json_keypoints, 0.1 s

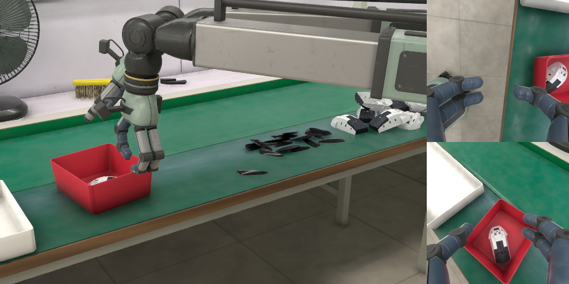R 890 -108 959, 66 1 -75, 5 -100 3, 73, tips 0 -45 145, 12 45 147, -12 44 147. L 752 60 909, 15 -1 -99, 72 -68 12, 38, tips 0 28 129, 12 -27 131, -12 -27 131. Camera 409 918 1306, 20 -91 -36, -98 -22 -1
{"right": {"points": [810.4, -108.9, 1048.3, 887.5, -61.3, 957.0, 892.5, -153.7, 960.0], "thumb": [0.0, -45.4, 145.2], "index": [11.5, 44.6, 146.6], "middle": [-11.5, 44.0, 146.6]}, "left": {"points": [733.5, 61.5, 1027.7, 772.9, 40.1, 912.6, 730.9, 79.7, 905.6], "thumb": [0.0, 28.3, 129.2], "index": [11.5, -27.0, 130.7], "middle": [-11.5, -26.9, 130.6]}}

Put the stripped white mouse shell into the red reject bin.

{"right": {"points": [810.9, -109.1, 1063.0, 888.0, -61.5, 971.7, 893.0, -153.9, 974.7], "thumb": [0.0, -45.2, 145.3], "index": [11.5, 44.2, 146.6]}, "left": {"points": [733.6, 61.4, 1027.6, 773.0, 40.1, 912.6, 731.0, 79.6, 905.6], "thumb": [0.0, 28.7, 129.1], "index": [11.5, -27.5, 130.6], "middle": [-11.5, -27.5, 130.5]}}
